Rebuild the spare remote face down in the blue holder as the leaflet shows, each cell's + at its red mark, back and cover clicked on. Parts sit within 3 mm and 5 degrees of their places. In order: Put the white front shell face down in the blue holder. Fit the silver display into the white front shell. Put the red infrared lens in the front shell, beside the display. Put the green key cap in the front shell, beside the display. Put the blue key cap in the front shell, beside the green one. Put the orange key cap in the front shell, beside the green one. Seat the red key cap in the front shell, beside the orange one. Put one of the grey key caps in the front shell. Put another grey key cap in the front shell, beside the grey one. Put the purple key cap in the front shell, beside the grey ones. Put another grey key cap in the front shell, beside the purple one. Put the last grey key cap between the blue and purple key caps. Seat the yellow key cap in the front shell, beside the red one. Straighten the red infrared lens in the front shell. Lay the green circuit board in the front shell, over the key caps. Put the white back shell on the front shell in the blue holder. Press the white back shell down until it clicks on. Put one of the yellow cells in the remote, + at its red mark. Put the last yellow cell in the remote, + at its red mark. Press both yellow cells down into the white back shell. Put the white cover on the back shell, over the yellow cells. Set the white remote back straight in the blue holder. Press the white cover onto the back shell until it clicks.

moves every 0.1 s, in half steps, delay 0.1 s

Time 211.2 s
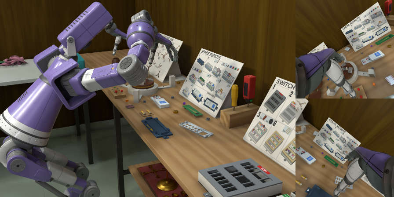C519 R515594652500600500591500542096t515488623i521606624m504606625r487607622e483585578 L465601740500600500409500458096t515512623i521394624m504394625r487393622e393584778

hold
Lm500502500
Li498500500m500519499r500511501
Li496500500m500544485r500542494
Li495500500m501555462r502563467
Lm502541456r503551448
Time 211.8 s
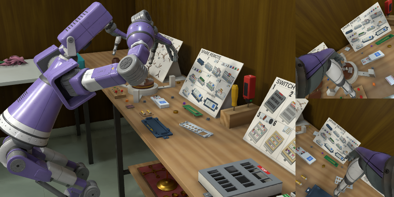C519 R515594652500600500591500542096t515488623i521606624m504606625r487607622e483585578 L465601740500600500409500458080t515512623i517394624m504439609r488437613e393584778

Li498500500m502518469r503523456
Lm501504487
Lm500501494r500500492
Lm500500496
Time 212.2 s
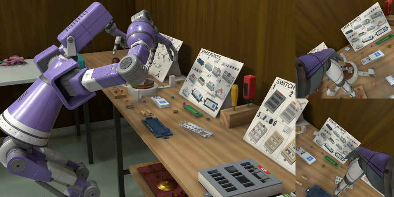C519 R515594652500600500591500542096t515488623i521606624m504606625r487607622e483585578 L465601740500600500409500458072t515512623i515395624m506457577r490460569e393584778

Lm500500497 B500499496
B498498487
B496496473
B494495459
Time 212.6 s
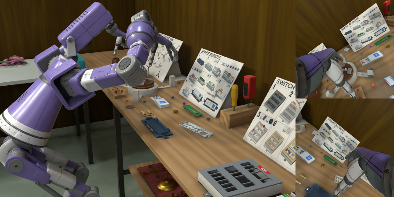C519 R515594647500600500592500539096t515488623i521606624m504606625r487607622e480585574 L468602736500600500408500461072t515512623i515394624m506456575r490460567e397584776

B493493446
B492491437
B491490430
B490490424
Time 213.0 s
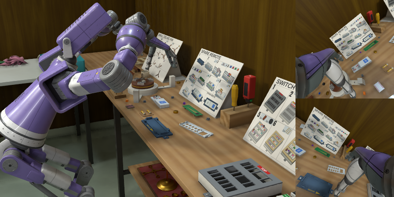C519 R510594618500600500598500522096t515488623i521606624m504606625r487607622e463585552 L480602714500600500402500478072t515512623i515394624m506456575r490460567e417584767

B490490423
B490490422
B490490426
B491490431
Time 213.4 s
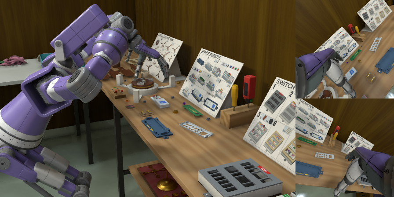C519 R497594585500600500600500500096t515488623i521606624m504606625r487607622e437585531 L489601685500600500400500500072t515512623i515394624m506456575r490460567e439584750

B492491438
B493493449
B495495461
B497497475
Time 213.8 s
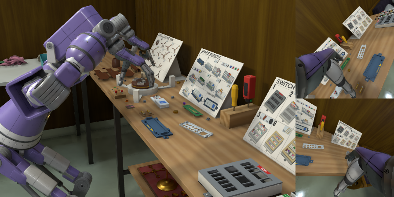C519 R484594563500600500599500484096t515488623i521606624m504606625r487607622e416585519 L491601664500600500401500515072t515512623i515394624m506456575r490460567e452584735

B499499488
hold
hold
hold
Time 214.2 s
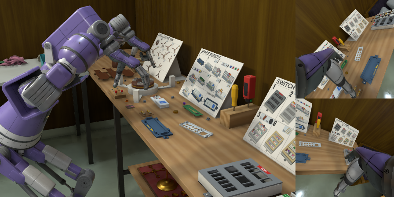C519 R482594561500600500598500482096t515488623i521606624m504606625r487607622e414585518 L491601661500600500402500517072t515512623i515394624m506456575r490460567e454584734

hold
hold
B503496500
B507488500
B512479501
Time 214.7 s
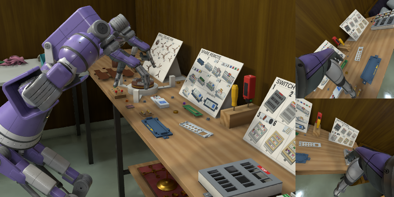C519 R483594560500600499598499482096t515488623i521606624m504606625r487607622e415585516 L492601660500600500402500517072t515512623i515394624m506456575r490460567e454584732

B514475501
B513476501
B510482500
B505491500
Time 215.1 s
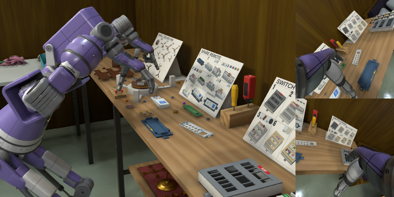C519 R487594548500600500598500483096t515488623i521606624m504606625r487607622e418585506 L496602649500600500401500517072t515512623i515394624m506456575r490460567e458584721

hold
hold
hold
hold
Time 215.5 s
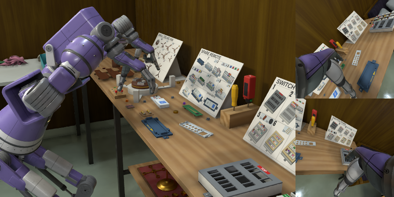C519 R487594549500600500598500483096t515488623i521606624m504606625r487607622e419585505 L496601649500600500401500517072t515512623i515394624m506456575r490460567e458584721

hold
hold
hold
L510512496500494500500t500495501i500504501
L525526489500488500500t500490502i500510502
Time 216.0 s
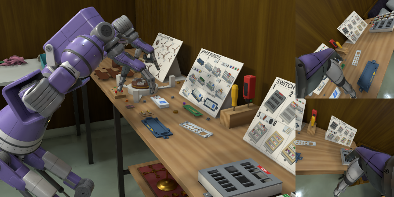C519 R487594548500600500598500483096t515488623i521606624m504606625r487607622e419585505 L496602649500600500401500517071t515512623i515395624m506457575r490460567e458584721

L545548482500480500500t500488501i500512501
L561566475500470500500t500489500i500513496
L571580469500464500500t500490494i500511491
L579586465500460500500t500492493i500505494
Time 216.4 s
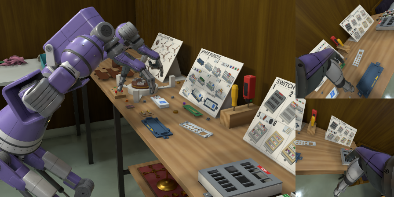C519 R487594548500600500598500483096t515488623i521606624m504606625r487607622e419585505 L506612644499600500400499500049t515498624i516411623m506457575r490460567e465587714

L583590464501458499500t500496493i500502496e548520436
L582588465500460497500t500496500i500504499r500499499
L582588465500460497500t501500498i499500499
L582590465500460497500t499500498
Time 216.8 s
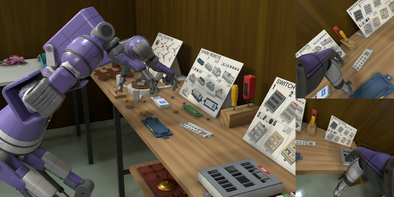C519 R487594548500600500598500483096t515488623i521606624m504606625r487607622e419585505 L522630637499600500404499472039t515491619i516417617m506457575r490460566e475592699

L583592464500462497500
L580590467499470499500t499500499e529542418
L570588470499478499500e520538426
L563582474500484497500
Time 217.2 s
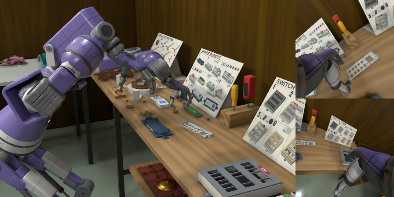C519 R487594548500600500598500483096t515488623i521606624m504606625r487607622e419585505 L539649630499600500414499449040t515491616i515415617m506457575r490459566e482601682

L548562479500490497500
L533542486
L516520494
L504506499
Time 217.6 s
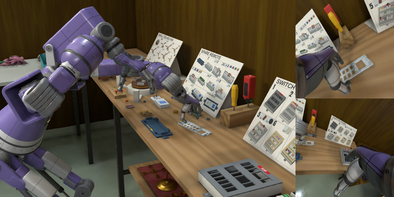C519 R487594548500600500598500483096t515488623i521606624m504606625r487607622e419585505 L548661626499600500417499444040t515491616i515415617m506457575r490459566e483607673

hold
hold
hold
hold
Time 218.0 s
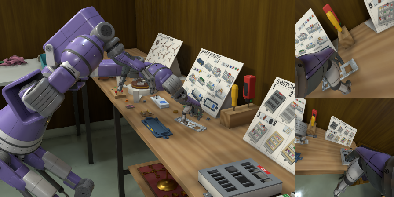C519 R487594548500600500598500483096t515488623i521606624m504606625r487607622e419585505 L548661626500600500417500444040t515491616i515415617m506457575r490459566e483607674

L498484507
L496466517
L488456537
L481464557500498500500
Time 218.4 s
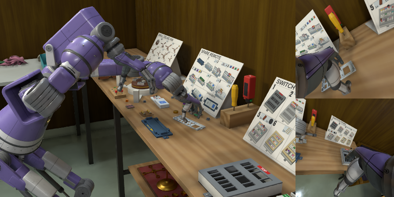C519 R487594548500600500598500483096t515488623i521606624m504606625r487607622e418585505 L547657628500600500417500444040t515491616i515415617m506457575r490459566e482604678

L479496570e487492570
L480532568e483508571
L484546549e489518547
L490540531500500500500e493516528
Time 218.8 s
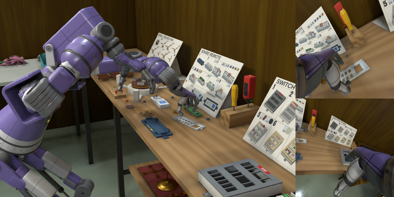C519 R487594548500600500598500483096t515488623i521606624m504606625r487607622e419585505 L543658642500600500418500443040t515491616i515415617m506457575r490459566e480605691

L495524512e495510515
hold
L500502500
hold
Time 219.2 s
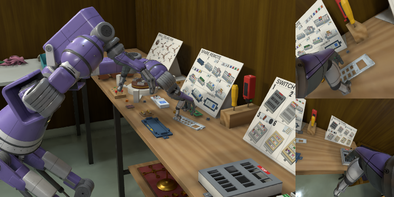C519 R487594548500600500598500483096t515488623i521606624m504606625r487607622e419585505 L542662644501600500418500443040t515491616i515415617m506457575r490459566e479606693

L501502501
L506508500
L511516498
L514526498501500501500
L514530498
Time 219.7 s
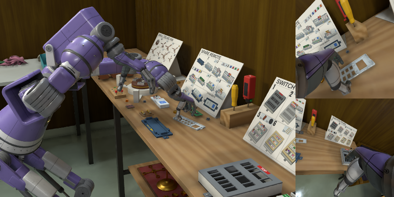C519 R487594548500600500598500483096t515488623i521606624m504606625r487607622e419585505 L544664644500600500418500443040t515491616i515415617m506457575r490459566e480608691

L510528499
L503522500
L500514500
L500510500
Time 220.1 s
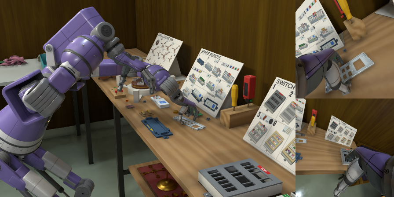C519 R487594548500600500598500483096t515488623i521606624m504606625r487607622e419585505 L545670644500600500418500443040t515491616i515415617m506457575r490459566e480610690

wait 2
L500506500i501501500
Lt501501500
L500508500t501498497i501503496
L500514500t501495493i500505493
L501520501t501495493i500505493
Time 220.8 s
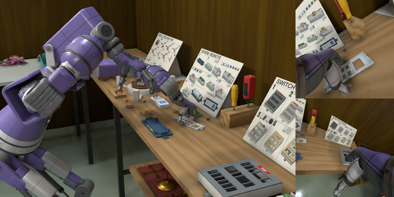C519 R487594548500600500598500483096t515488623i521606624m504606625r487607622e419585505 L545670644500600500418500443038t515490614i515417615m506457575r490459566e480611690

Lt501495494i501504494
Lt500497501i500503500
Lt500490502i501511500m500500497r500500498
Lt501482500i503519497r500500497
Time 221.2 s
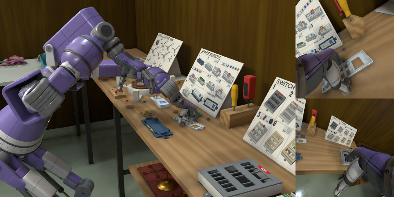C519 R487594548500600500598500483096t515488623i521606624m504606625r487607622e419585505 L546672644500600500418500443032t515485609i515420609m506456574r490459566e480611690

Lt502478497i504522494m500500497
L499508501t502478495i503521492m500500497r500500497
Lm500500497r500500497
Lm500500497
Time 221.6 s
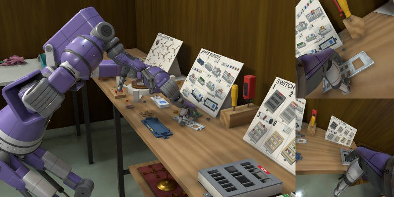C519 R487594548500600500598500483096t515488623i521606624m504606625r487607622e419585505 L545672644500600500418500443030t515484610i516422610m506456570r490459562e480611690

Li503520493m500500497r500500497
hold
Lm500500497r500499497
hold
